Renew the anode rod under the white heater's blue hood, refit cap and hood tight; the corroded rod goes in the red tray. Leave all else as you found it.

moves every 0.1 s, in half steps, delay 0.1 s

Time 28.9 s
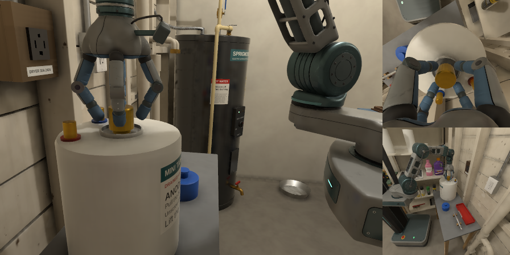C516 R466525367500600500401500488055t500463657i537500658m500537658r464500657e535451388

R500498500500610500500
R500500500500610500500e502500502
R500500500500610500500
R500500502500610500500
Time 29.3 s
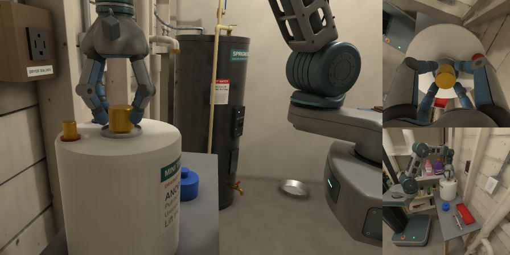C516 R466525367500600500423500563055t500463657i537500658m500537658r464500657e535450387

R500500500500586500500
R500500500500544502500
hold
hold
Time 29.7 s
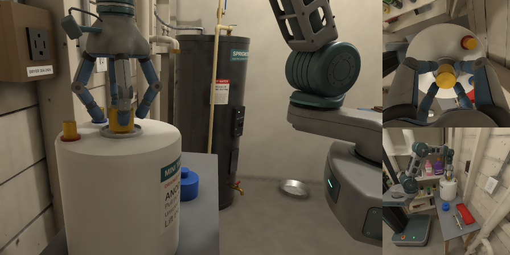C516 R466525367500600500462500593055t500463657i537500658m500537658r464500657e535449387

hold
Rt500504500i495500500m500495500r505500500
hold
Rt500504500i495500500m500495500
Rt500504500i495500500m500495500r505500500
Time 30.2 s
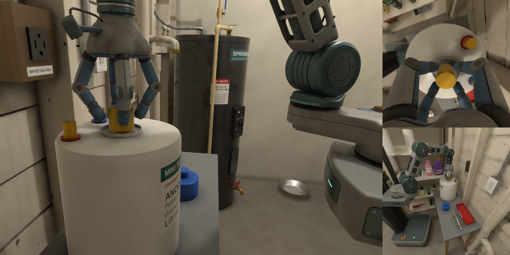C516 R466525367500600500462500592048t500466657i534500658m500534658r467500657e535449387

Rt500504500i495500500m500495500r499500500
Rt500504500i495500500m500499500r499500500
Rt500501500i498500499m500498499r502500499
Rt500516492i474500487m500473486r528500487
Rt500532481i454500467m500451466r549500468
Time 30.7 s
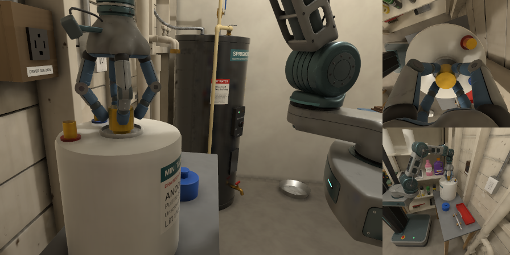C516 R466525367500600500462500592042t500470658i529500658m500531658r467500658e535449387

Rt500540471i444500449m500443448r558500450
R502498500500494500500t500539473r557500450
R502496500500456500500i446500451
R502496502500414500500
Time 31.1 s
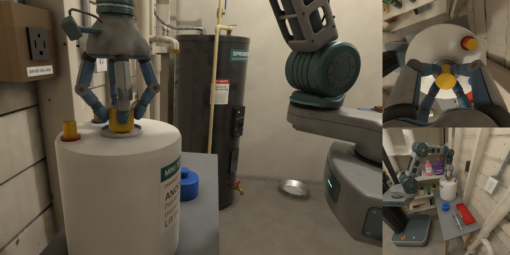C516 R466525367500600500460499592037t500473655i526500656m500529657r470500657e535449387

R500496502498394498500
R500496502498390498500
R500496502498390500500
R500496502500390500500e503510508
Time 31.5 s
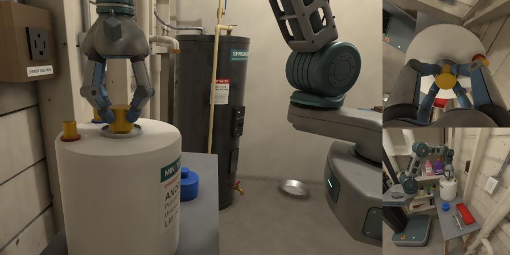C516 R466525366500600500411500545037t500473655i526500656m500528657r470500657e535449387

R498496502500388500500
R498496502500388498500
R496496503500390498500
R496496503500390500500
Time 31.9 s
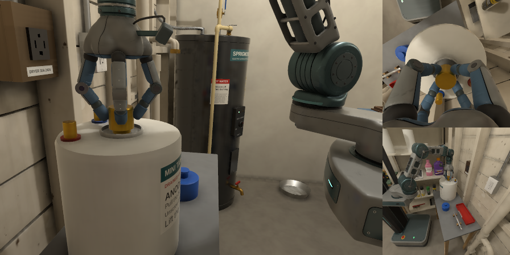C516 R467525367500600500406500467037t500473655i526500656m500528657r470500657e535451388

R496496501498390500500
R496496501500390500500
R496496501500390500500
R496496499500390500500
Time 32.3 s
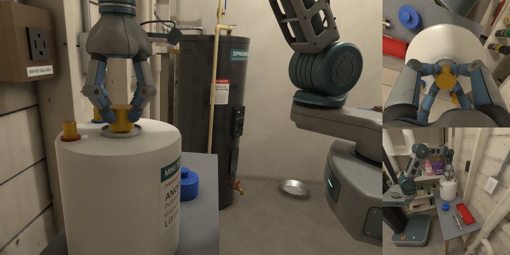C516 R467525367500600500458500409037t500473655i526500656m500528657r470500657e535451389

R494498499500388500500
R495498497502388502500e498514498
R495498497500390502500
R495498497500390500500
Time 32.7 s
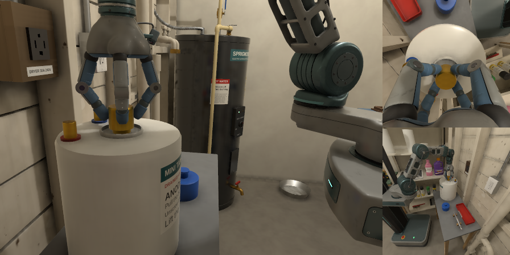C516 R467525367500600500536500407037t500473655i526500656m500529657r470500657e535452389

R495498497502388500500
R497498496500388502500
R497498494500388502500
R499498494500396502500
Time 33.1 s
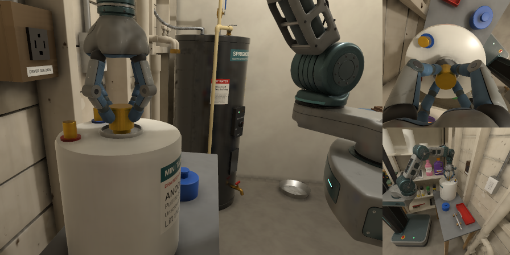C516 R467525367501600500592499461037t500473655i526500656m500529657r470500657e535453389

R499498494500434502500
R499498496500474502500
Rt500537475i446501451r557501449
hold
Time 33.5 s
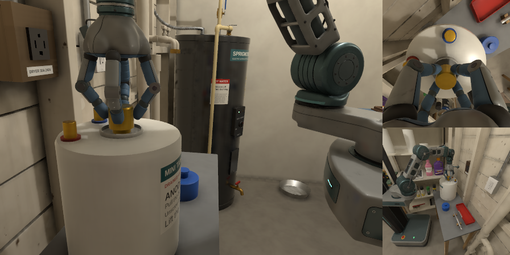C516 R466525367500600500599500510037t500473655i526500656m500529657r470500657e534454389

hold
Rt500521489i467501480m500465479r535501480
Rt500501500i499500500m500501500r499500500
Rt500498500i502500500m500502500r498500500
Rt500496500i504500500m500504500r496500500
Rm500503500r497500500
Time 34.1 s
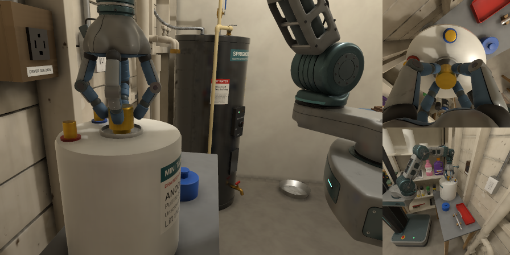C516 R466525367500600500599500511043t500470656i530500657m500532657r468500657e535454389

Rt500498500
Ri500500499
Ri500500499
R500500500500524500500
R500500500500566500500
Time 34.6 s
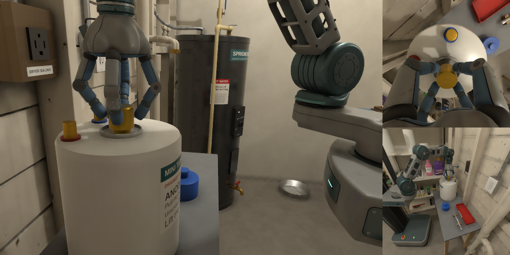C516 R466525367500600500599500510047t500468656i532500657m500534657r465500657e535453389

R500500500500596500500
R502500500500608500500
R502498498500608500500e500504500
R500500500500608500500
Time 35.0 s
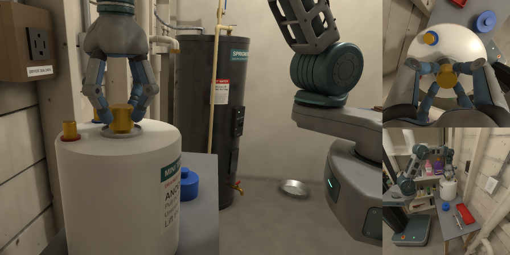C516 R466525367500600500588500452047t500468656i532500656m500534657r465500657e535452389

R500500500500608500500
R500500500500610500500i502500501m500501500
R500500500500610500500t500499501
R500500500500608500500t500498501i503500501m500501500r499500500
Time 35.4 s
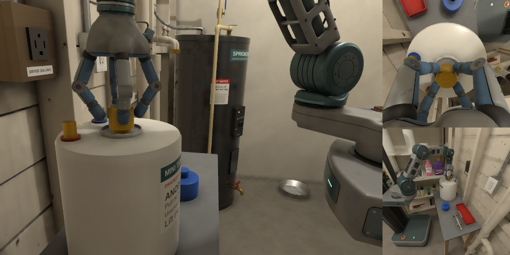C516 R466525367500600500528500404048t500468656i533500656m500534657r465500657e535453389

R500500500498608500500i502500500m500501500
R500498500498608500500t500498500i502500500m500501500
R500500502500608500500m500501500r499500500
R500500500500610498500t500498500m500501500
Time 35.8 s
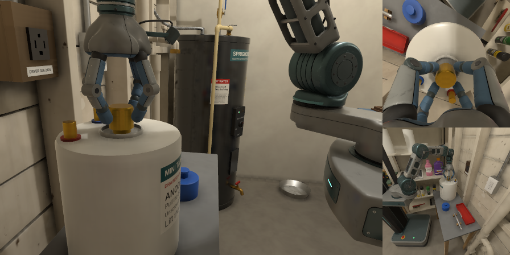C516 R466525367499600500451500413051t500466657i535500657m500535657r464500657e535451388

R500500498500608500500t500498501
R500500500500608500500i501500500
R500500502500608500500e500502502
R500500500500608500500
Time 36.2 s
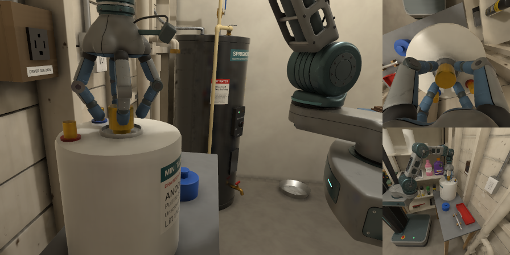C516 R466525367500600500404500474054t500463657i536500657m500536657r464500657e535450387

R500500502500610500500
R500498500500610500500
R500500500500608500500
R500500500500608500500
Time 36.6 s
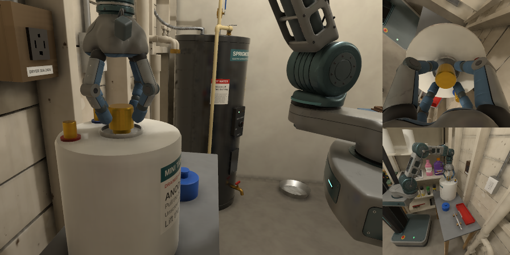C516 R466525367500600500414500551054t500463658i537500657m500536657r464500657e535450387

R500500500500584500500
R500500500500544502500
hold
hold
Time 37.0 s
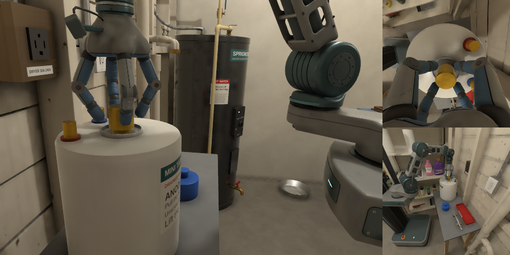C516 R466525367500600500456500590054t500463658i537500657m500536657r464500657e535449387

hold
Rt500505500i496500500m500495500r504500500
hold
Rt500505500i496500500m500495500r504500500
Rt500505500i496500500m500495500r504500500
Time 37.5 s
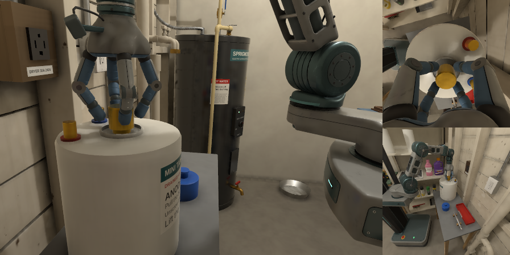C516 R466525367500600500456499590047t500467658i534500657m500533657r466500657e535449387

Rt500505500i496500500m500495500r504500500
Rt500501500i496500500m500501500r499500500
Ri496500500r499500500
R500500500t500502499i499500500m500497499r502500500
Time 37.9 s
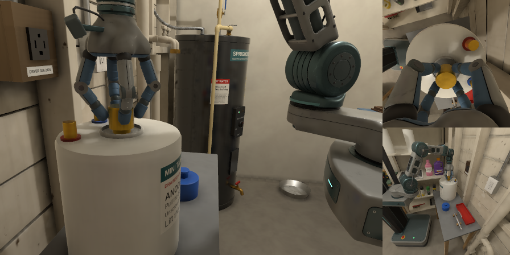C516 R466525367500600500456499590043t500470658i530500657m500532658r467500658e535449387

Rt500519491i476500488m500472487r527500488
Rt500534480i455500469m500451468r548500469
R500498500500492500500t500543469i445500449m500442448r557500449
R500498500500456500500t500542471i446500451r556500450
R500498500498418500500t500541471
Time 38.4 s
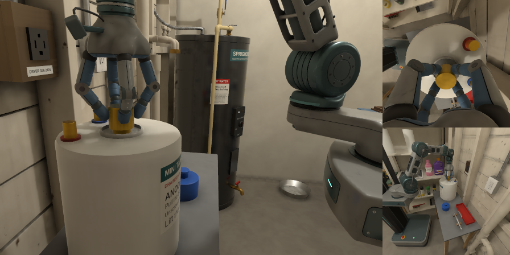C516 R466525367500600501454499589037t500473656i527500656m500529657r471500657e535449386

R500498500498398498500
R500498500500394498500e497510505
R498498500500392500500
R498498500498392500500
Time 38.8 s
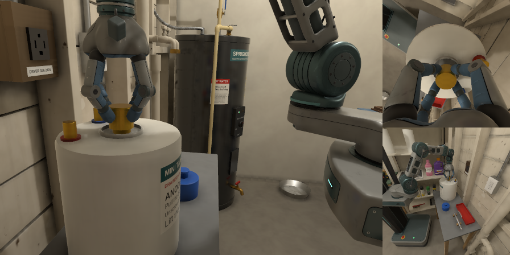C516 R466525367500600500409500541037t500473656i527500656m500528657r471500657e535450387

R498498500500394500500
R498498500500394500500
R498498500500392498500
R496498501500392498500
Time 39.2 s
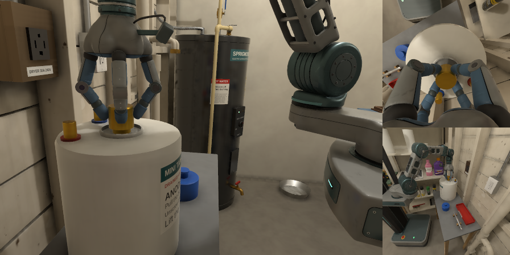C516 R467525367499600500406499466037t500473656i527500656m500528657r471500657e535450388

R496498501500394500500
R498498498500394500500e501510504
R496498499500392500500
R496498499500392500500
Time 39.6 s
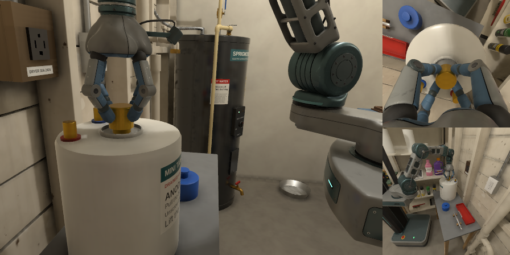C516 R467525367500600500457500410037t500473656i527500656m500528657r471500657e535451389

R496498499500392500500
R498498498500394500500
R497498496500394502500
R497498496500392502500
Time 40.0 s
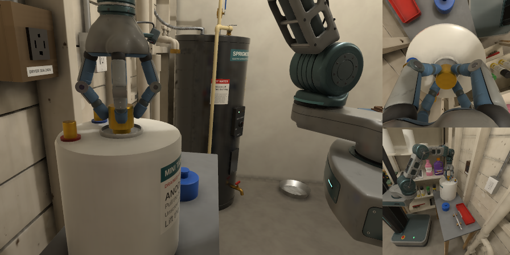C516 R467525367501600499533499406037t500473656i527500656m500528657r471500657e535452389

R497498496502392502500
R497498496502392502500
R497498496500392500500t500540472i446499451
R499498496500400500500e502508502
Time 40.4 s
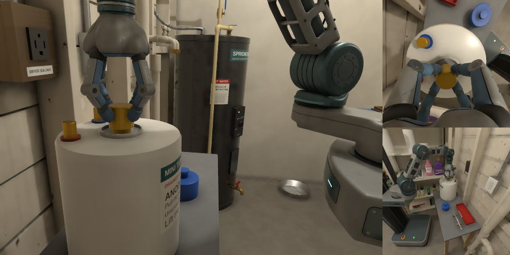C516 R466525367500600500590500456037t500473656i527500656m500528657r471500657e535453389

R499494496500436502500
R500490498
R500490498
R500496500500500500500
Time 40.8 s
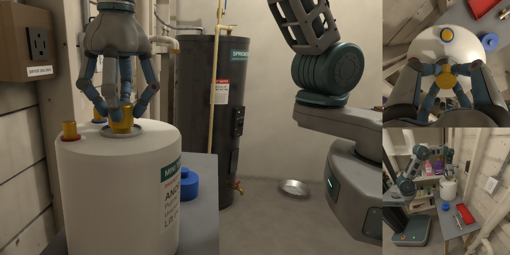C516 R466524367500600500600500503037t500473656i527500656m500529657r471500657e535454389

hold
R500498500
hold
R500482500500504500500
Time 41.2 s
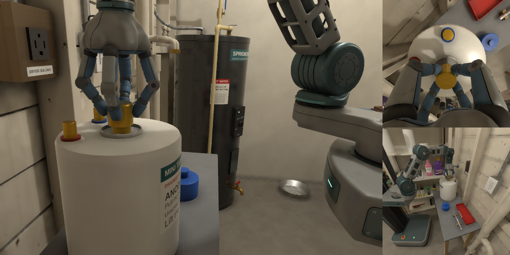C516 R466523367500600500600500503037t500473656i527500656m500529657r471500657e535454389

R502456498500510500500
R505448477500518500500
R512462440500528500500
R516492417500534500500
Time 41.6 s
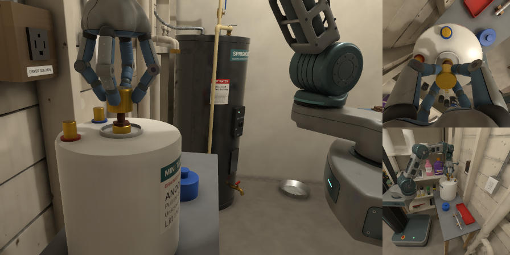C516 R467516364500600500600500493037t500473656i527500656m500529657r471500657e535452388

R516522415500534500500
R514542439500528500500t500540474i446499451m501443448r555499450
R506552473500520500500
R501546494500510500500
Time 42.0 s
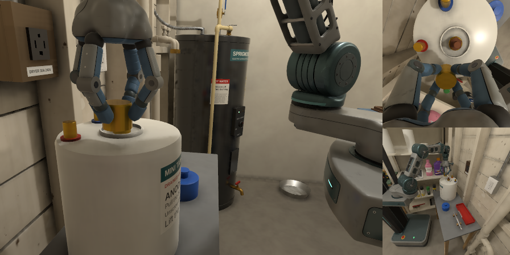C516 R470521348500600500596500471037t500473656i527500656m500528657r471500657e535452381

R500534502
R500520500
R500506500498500500500
hold
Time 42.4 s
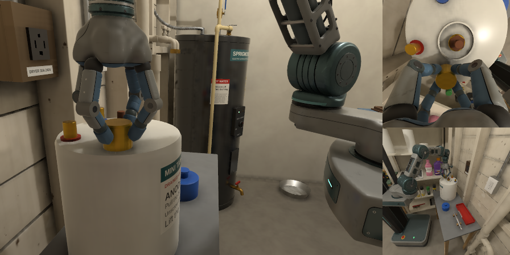C516 R470527348500600500595500469037t500473656i527500656m500528657r471500657e534454380

hold
R502502500
Rt500532482i455499466m501452464r547499466
Rt500511496i482499492m500481492r518499492
R500500500t500499500i501500500m500501500r499500500
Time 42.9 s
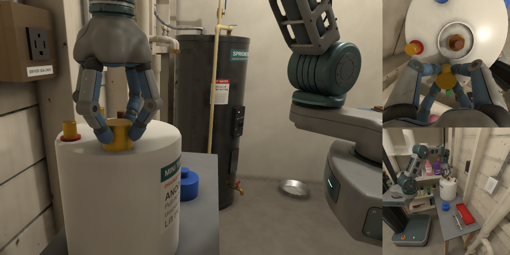C516 R470527349500600500595500468037t500473656i527500656m500529657r471500657e534454381

Rt500497500i503500500m500503500r497500500
R500500500t500496500i505500500m500505500r496500500
R500498500t500494500i506500500m500506500r495500500
R500492500i506500500
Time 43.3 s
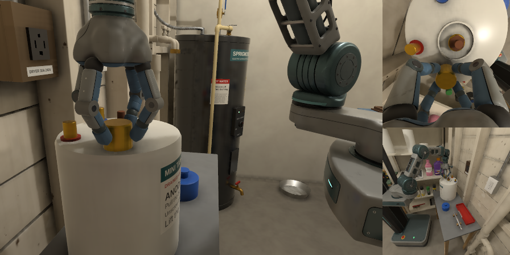C516 R470527348500600500595500468044t500469657i531500657m500532657r467500657e534454381

R500470500500502502500i504500500
R499450506499504506500t500499501i502500501m500501500
R496450531494510515500
R492466560491516521500
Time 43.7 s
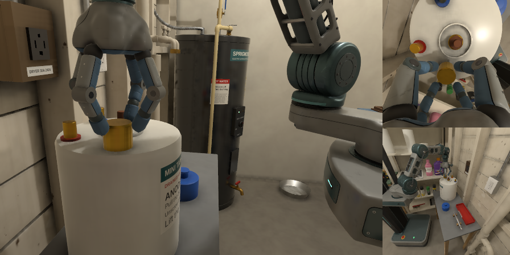C516 R470522349498600499594502467054t500464657i536500657m500537657r463500657e536452381

R493482578490520526500
R492496574490518526500
R493514553493514519500
R497530533495508511500
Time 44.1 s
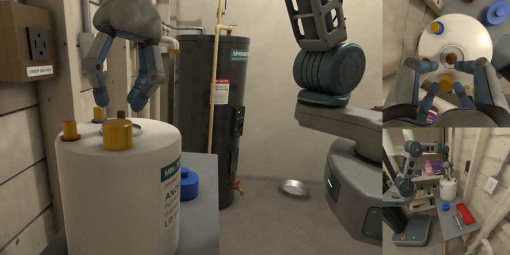C516 R468517362480598494588515455054t500464658i537500658m500537657r463500657e547447392

R498540514
R499538504500500502500
R500524502
hold
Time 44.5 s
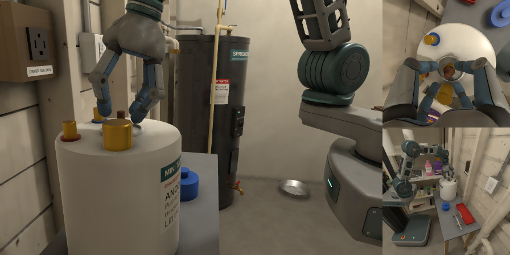C516 R467524367475597493586518452054t500464658i537500658m500537657r463500657e550447395

hold
hold
R500500498
Re502508502
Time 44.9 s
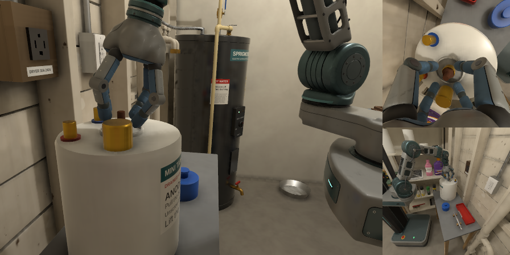C516 R467525367475597493586518452054t500464658i537500658m500537657r463500657e550447395

R500500500
hold
Rt500506500i495500500m500495500r504500500
hold
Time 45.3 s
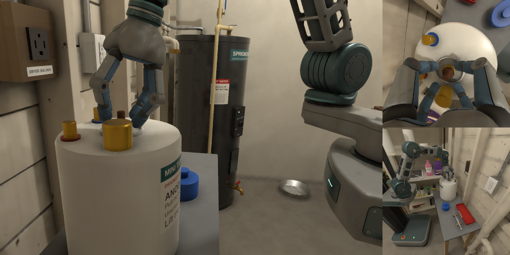C516 R467525367475597493586518452053t500464658i537500658m500537657r463500657e550448395

Rt500506500i495500500m500495500r504500500
Rt500506500i495500500m500495500r504500500
Rt500506500i495500500m500495500r504500500
Rt500506500i495500500m500495500r504500500
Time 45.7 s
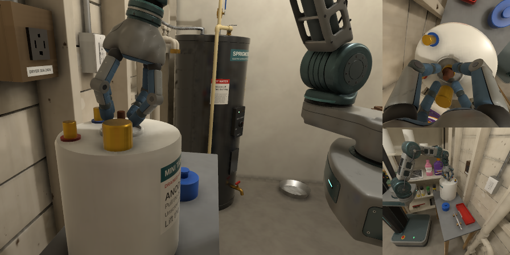C516 R467525367475597493586518452038t500473658i530500658m500530657r469500657e550448395

Rt500506500i495500500m500495500r504500500
Rt500506500i495500500m500495500r504500500
Rt500506500i495500500m500495500r504500501
Rt500506500i495500500m500495500r504500501
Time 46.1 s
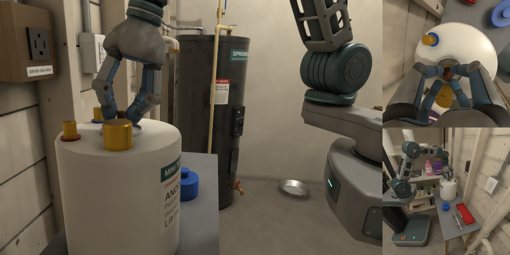C516 R467525367475597493586518452025t500480658i524500658m500524657r473500657e550448395

Rt500506500i495500500m500495500r505500500
Rt500506500i495500500m500495500r506500500
Rt500501499i495500500m500495500r506500500
Ri495500500m500495500r506500500
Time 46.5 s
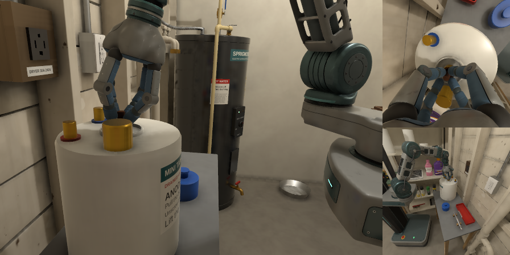C516 R467525367475597493586518452013t500486659i518500658m500518658r479500658e550448395

Ri499500500m500495500r506500500
Ri500500499m500499500r506500500
Rm500500499r506500500
Rt500508496i486500494m500487494r512500494
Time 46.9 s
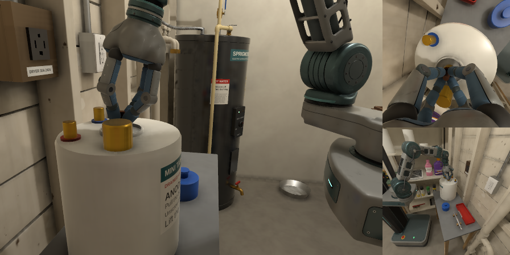C516 R467525367475597493586518452013t500485658i518500658m500516658r486500659e550448395

Rt500523486i464500476m500465476r533500476
Rt500531477i453500461m500454461r543500461
R500498500t500530478r543500461
R498488500t500531476i451500456m500451456r544500457
R498472500t500532476i450500455m500451455r545500456
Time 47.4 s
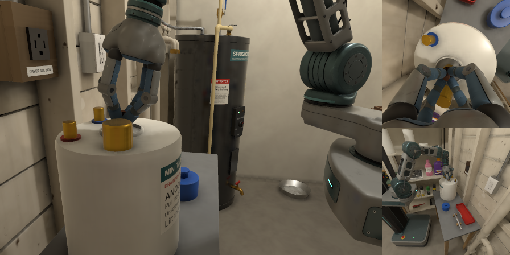C516 R467525367477597493586517452009t500487656i518500658m500516658r488500657e549448395

R498448500t500535472i447500447m500447447r548500449
R500430498t500537468i444500440m500445439r550500442
R498422498i444500439
R500408498
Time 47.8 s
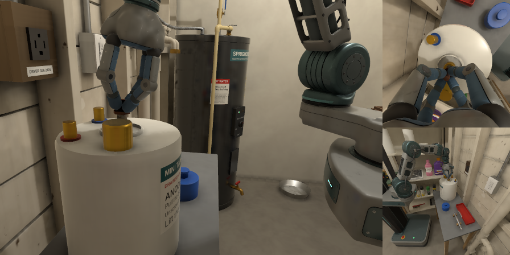C516 R467519367478597493586516452009t500488656i518500658m500516658r488500657e549447395

R498412500r550500442
R498430498
R496458499
R496478499
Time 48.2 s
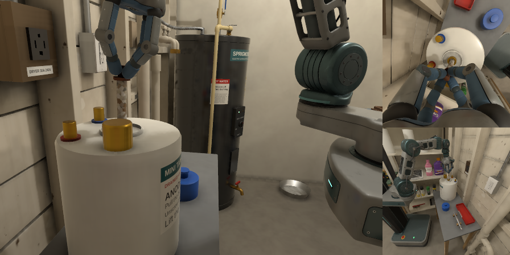C516 R468504367478597494586516452009t500488656i518500658m500516658r489500657e550445395

hold
hold
R495500497t500530478i451500458m500452457r543500460
Rt500511494i480500490m500480490r517500490
Rt500499500i501500500m500501500r499500500
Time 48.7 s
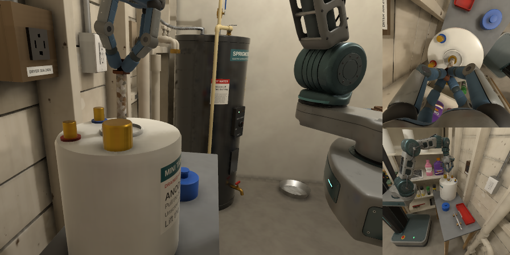C516 R467502367478597493586516452009t500488656i518500658m500516658r489500657e550445394

Rt500497500i503500500m500503500r497500500
Rt500496499i506500500m500506500r496500499
Rt500482500i517500499m500518499r480500499
Rt500481501i517500499m500517499r480500500
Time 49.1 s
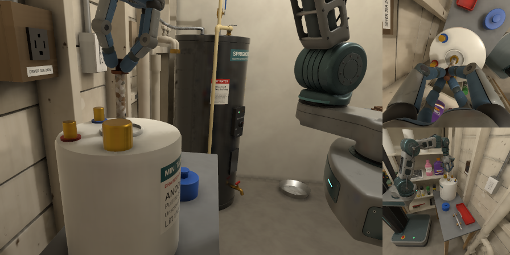C516 R467502367476597493586518452015t500484656i521500658m500518658r485500657e551445395

Rt500487501i510500499
Ri503500500m500505500
Rm500501500
R500500502500500502500
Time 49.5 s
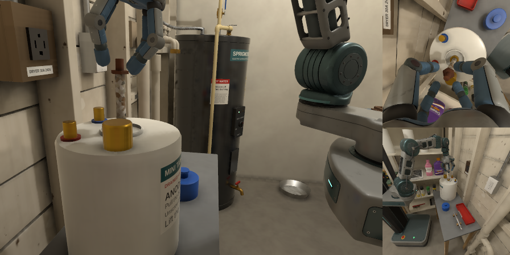C516 R467502367475597493586518452049t500466657i535500657m500535657r466500657e551445395

R507500503497500508500
R513500504494500517500
R519500505492500527500
R521500507491500534500
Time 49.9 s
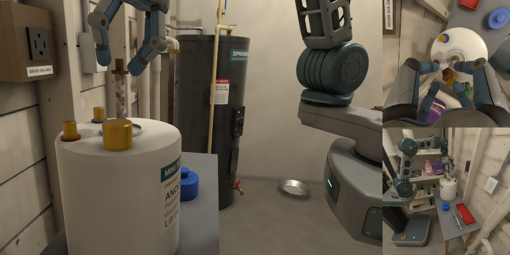C516 R468503367469595491584523451049t500466657i535500658m500535657r465500657e556443397

R523502507489500536500
R521504507489500536500
R519508505489500534500
R515512504489500534500
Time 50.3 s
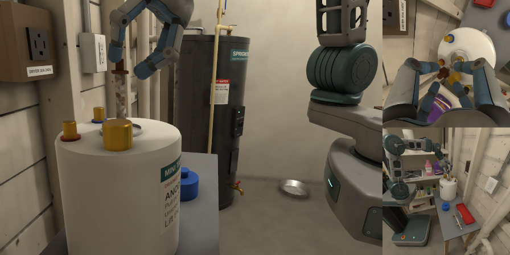C516 R471503368447583485576539449049t500466657i535500658m500535657r465500657e573440403

R513516504489500536500
R509520505491500536500
R504524501491500536500
R502530500489500536500
